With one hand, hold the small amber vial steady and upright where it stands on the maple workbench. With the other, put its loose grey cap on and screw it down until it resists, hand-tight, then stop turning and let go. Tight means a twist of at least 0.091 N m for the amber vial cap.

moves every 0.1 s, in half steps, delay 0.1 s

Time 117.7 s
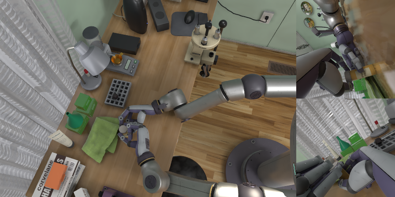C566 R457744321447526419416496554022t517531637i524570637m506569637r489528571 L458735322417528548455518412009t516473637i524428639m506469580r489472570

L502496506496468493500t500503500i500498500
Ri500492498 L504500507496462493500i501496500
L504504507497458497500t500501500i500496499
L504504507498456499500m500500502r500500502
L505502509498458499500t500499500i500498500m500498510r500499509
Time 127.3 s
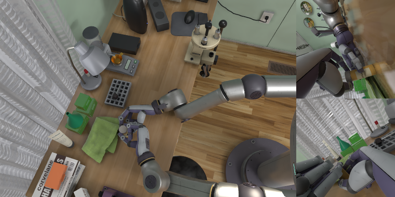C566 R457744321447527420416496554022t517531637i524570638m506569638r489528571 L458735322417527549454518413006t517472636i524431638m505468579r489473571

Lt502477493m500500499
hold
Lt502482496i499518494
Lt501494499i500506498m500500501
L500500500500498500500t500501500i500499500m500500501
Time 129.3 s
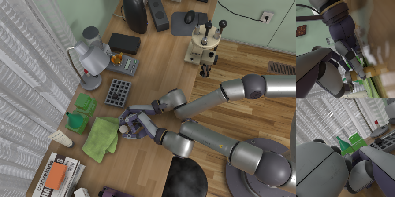C566 R457744321447526419416496554022t516531637i524570638m506569638r489528571 L457734322406532490516518403014t517475636i525424638m505467590r489472581

Rt501524492i500489496m500485493 Lt500499500i500502500m500498506
L500500500t500496500i500505500r500499502
Rt501525492 L500500500500502500500
Lt500496500i500505500
L500500500500502500500t500501500i500501500
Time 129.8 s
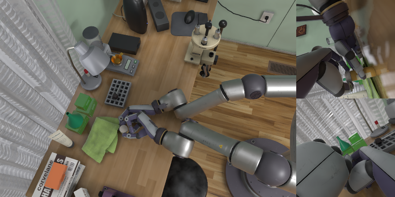C566 R457744321447526419416496554022t516531637i524570637m506569638r489528571 L458734322406532490516517403011t517473637i524427638m506464598r489469588

L500500500500504500500t500492498i499509497m500501498r500501499
L499500498500508500500t501482495i498518493m500502495r500502495
L499498496501512502500t502474492i498525490
L500498494501518502500m500502495r500501495
L500498494500522500500t503475493m500502495r500501495
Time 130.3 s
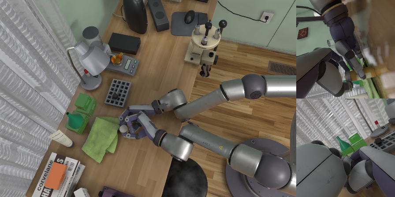C566 R457744321447526419416496554022t517531637i524570637m505569638r489528571 L458734322405532496510517402007t516471636i524430637m506465595r489471584

L499500496500522500500m500502495r500501495
L499500496500518500500t503476493m500502495r500501495
L499500498500512500500i498525490m500501495r500501495
L499498498500510500500m500501495r500501495
L499498498500508500500m500501495r500500495
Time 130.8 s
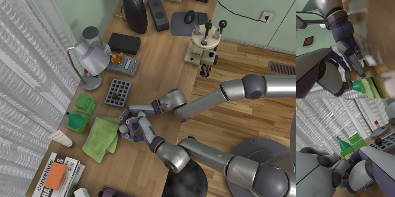C566 R457744321447526420416496554022t517530637i524570637m505568637r489528571 L458734322406532511494517402005t516470636i524429638m506468587r489472577

L499498498501508502500m500501495r500500496
L499498498501510502500
L499498496502514499500m500500497r500500498
L499498496502520499500
L499500496500518500500m500499498
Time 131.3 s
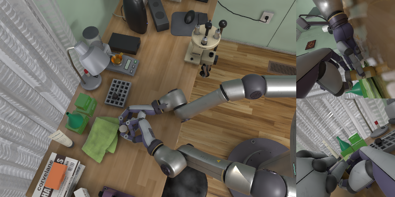C566 R457743321447526420416496554022t518530637i524570637m506568637r489528571 L458734322407532520485518403005t516470636i524429638m505469581r489473571

R500500500 L500500500500494500500
hold
hold
hold
Rt498526491i500490497m500487494
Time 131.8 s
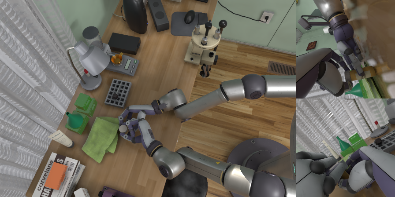C566 R457744321447526419416496554022t518530637i524570637m505568637r489528571 L457735322408532521484518403005t516470636i524429638m506468579r489473571

L500498500500502500500
L499498498500506500500
R500502500 L499500498501512502500
L498500499501516502500
R500504500 L499500498500516500500
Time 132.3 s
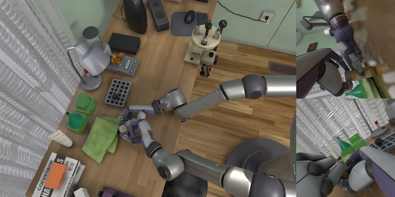C566 R457743321447526419416496554022t517530637i524570637m505568637r489528571 L458734322409532525480518404005t516470636i524429638m506468579r489473571

L499500498500516500500
L499500498501514502500
Lt504477493
L502500499
R502502499
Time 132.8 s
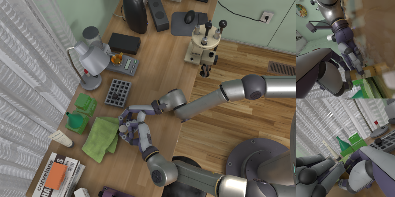C566 R456744321447526420416496554022t517530637i524570637m505568637r489528571 L458735322412531535469518407005t516470636i524429638m506468579r489473571

hold
hold
hold
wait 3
Rt498516496i500494499m500492497 L501498502500498500500t502486496i499516495
Rt500503500i500499500m500499500 L502498501500496500500t500498499i500503499
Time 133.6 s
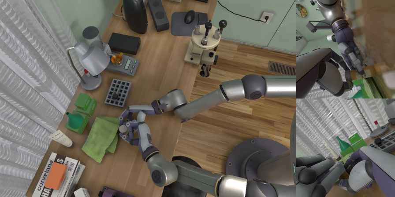C566 R457744321447526420416496554022t517530637i524570637m506568637r489528571 L458735322412531535469518407005t517470636i524429638m505468579r489473571

Rt500499500i500501500m500501500 L502498501500496500500t500501500i500499500
Rt500499500i500502500m500502500 L501500502500494500500t500501500i500498500
Rt499499500i500502500m500502500 Lt500501500i500498500
Rt499498500i500502500m500503500 L502498499500496500500t500502500i500498500
Rt499493499i501508500m500509500r500500505 L501492498t500507500i501493500m500499506r500500505
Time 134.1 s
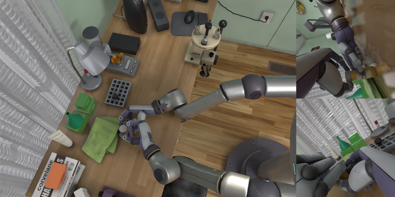C566 R457744321447526419416496554027t518528637i524572638m506571637r489528571 L458735322410531531473518405009t517473636i524427638m506468579r489473571

R501498502t499489499i501513500m500514500r500501510 L505480496t500512500i501488500m500498510r500499510
R505496509t499489499i501513500m500514500r500501510 L511468487i501489500m500498510r500498513
R511492518r500502510 L519456480499498498500m500497510r500498510
R518486528r500502508 L528452469499498496500m500497509r500498508
R525482536r500501506 L537454462496498493500t500500501i500499500m500498508
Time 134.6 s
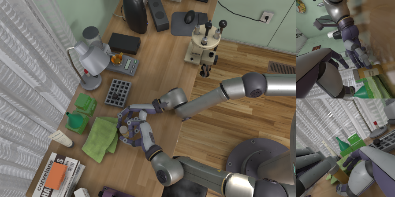C566 R458743323447526419416496554053t516516636i526586638m506586638r489529581 L460728319410531530475518405028t517484636i526414638m506466590r489471583

R529478544i500501500r500501504 L541460455497496490500m500499505r500499503
R530474546 L545466456497496490500
R527470542 L544474458498498492500
R523470537 L539480462498498492500m500500501
R518478526 L529488471498498494500
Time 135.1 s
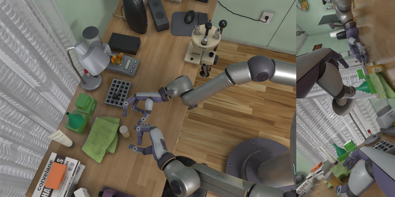C566 R465737334447526420416496554056t516515636i526588638m506587638r489531588 L471718308411538526479518404029t517485637i526413638m505464598r489470588

R511484518 L522492481499498496500
R505492509 L510498491
L503498497
hold
hold
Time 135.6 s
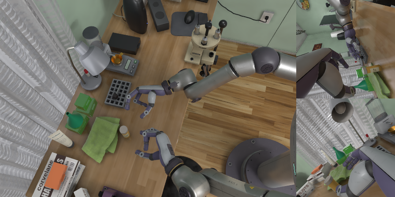C566 R468733339447526419416496554056t516515636i526588638m506587638r489531588 L476716303412541525481517403029t517485637i526413638m506464598r489470588

hold
hold
L498500501
L498502501
hold
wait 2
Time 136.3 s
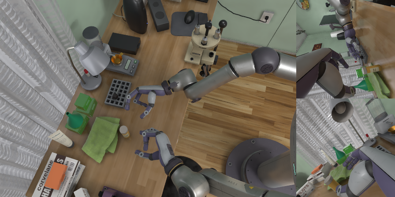C566 R468733338447526419416496554056t516515636i526588638m506587638r489531588 L476716303412541525481517403029t517485637i526413638m505464598r489470588

hold
hold
hold
hold
hold
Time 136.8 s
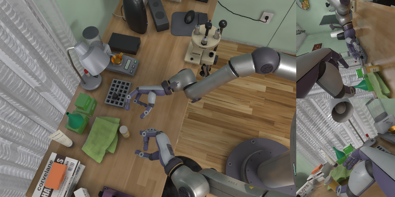C566 R468733338447526419416496554056t516515636i526588638m506587638r489531588 L476716303412541525481517403029t517485637i526413638m506464598r489470588

hold
hold
hold
hold
hold
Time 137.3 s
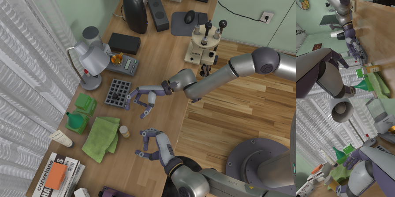C566 R468733338447526419416496554056t516515636i526588638m505587638r489531588 L476716303412541525481517403029t517485637i526413638m505464598r489470588

done
